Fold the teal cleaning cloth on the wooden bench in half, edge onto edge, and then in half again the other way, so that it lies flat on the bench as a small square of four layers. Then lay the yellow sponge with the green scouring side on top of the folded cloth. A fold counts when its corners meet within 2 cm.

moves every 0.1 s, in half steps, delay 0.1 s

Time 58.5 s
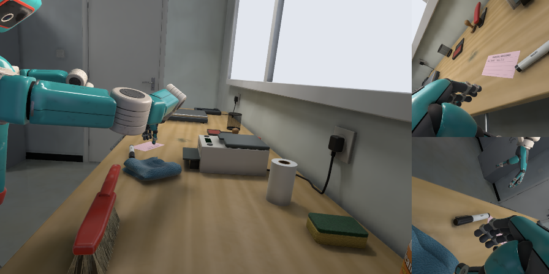C513 R459551443496600503431495572035t510508582i514553583m502553582r492553580l482553574e459520380 L409547484504600504419506442064t510508581i514432582m503430583r491430581l482433568e342515454

hold
R501508492497500495500
R506518491493500493500
R508530487488500488500
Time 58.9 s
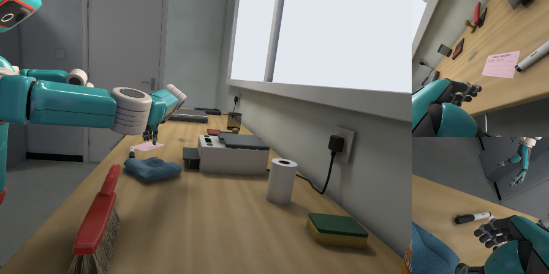C513 R460552442498600502431498572035t510508582i514553583m502553582r492553580l482553574e459520380 L409547484504600504419506442064t510508581i514432582m503430583r491430581l482433568e342515454

R511538486483500483500
R508542487485500485500
R506542489488500488500
R502536490491500492500
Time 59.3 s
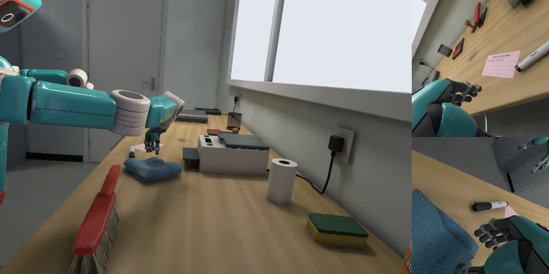C513 R463560440508599491431512571035t510508582i514553583m502553582r492553580l482553574e458522382 L409547484504600503419506442064t510508581i514432582m503430583r491430581l482433568e342515454

R501528492495500495500
R499514496
R497504495
hold
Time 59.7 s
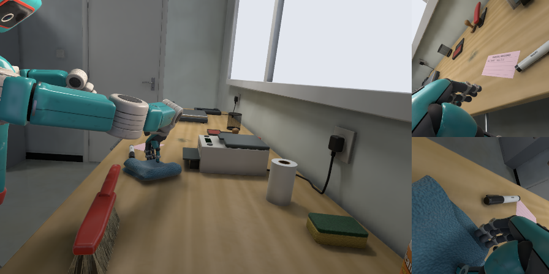C513 R463565440512599487431517571035t510508582i514553583m502553582r492553580l482553574e457524383 L409547484504600503419506442064t510508581i514432582m503430583r491430581l482433568e342515454

hold
R496502497498500498500t500505500i500495500m500495500r500495500l499502498
R494506499
R496506497t500505500i500495500m500495500r500495500
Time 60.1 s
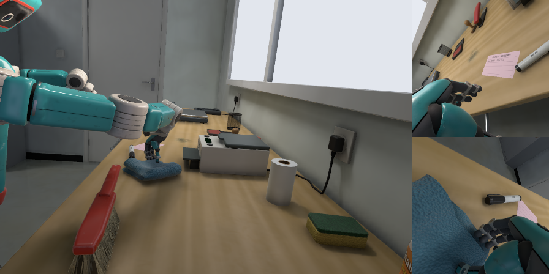C513 R463566440513598487432518571031t510510582i514550583m502551583r492551580l482553573e457524383 L409547484504600504419506442064t510508581i514432582m503430583r491430581l482433568e342515454

Rt500504500i500495500m500495500r500495500l500497499
R499500494t500504500i500495500m500495500r500495500l500494500
R499498494t500504500i500495500m500495500r500495500l500493500
R499498494t500505500i500494500m500495500r500495500l500494500
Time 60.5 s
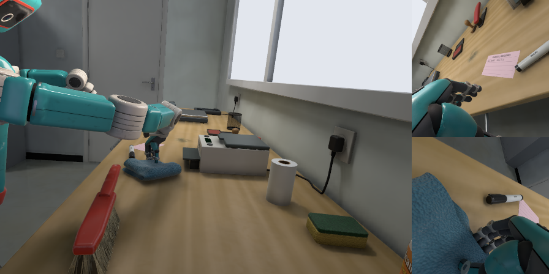C513 R463567440513598487432518571022t510513582i514545583m502546583r492545580l482550572e456524384 L409547484504600504419506442064t510508581i514432582m503430583r491430581l482433568e342515454

Rt500505500i500494500m500495500r500495500l500494500
Rt500505500i500493500m500494500r500495500l500495500
Rt500506500i500493500m500494500r500495500l500495500
Ri500492499m500494499r500495500l500495500
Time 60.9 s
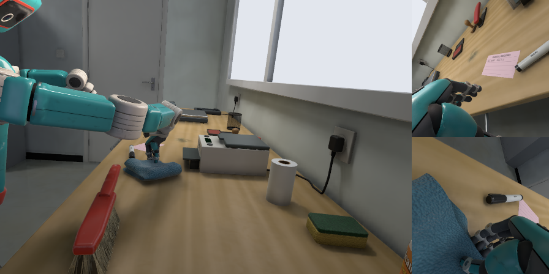C513 R463567440513598487432518571014t510516583i514540584m502541583r492539580l482543572e457524383 L409547484504600503419506442064t510508581i514432582m503430583r491430581l482433568e342515454

Rt500507499i500491498m500493499r500495500l500495500
Rt500508499i500491497m500493499r500494500l500495500
Rt500508499r500494500l500495500
Rt500508499m501493499r500494499l500495500
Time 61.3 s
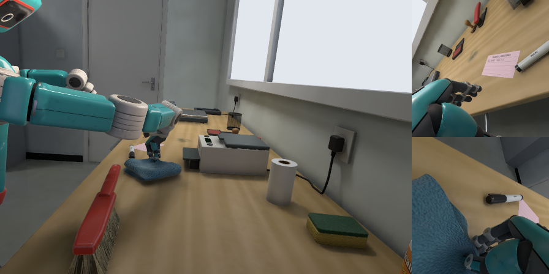C513 R463567440513598487432518571004t510520583i515531582m502535584r491534581l481537572e457524383 L409547484504600503419506442064t510508581i514432582m503430583r491430581l482433568e342515454

Rt500505499i499500500m501496499l501494500
Rt503524490i498490496m501492496
Rt506538475i496481489m501489493
Rt509542463i497476482m501488491
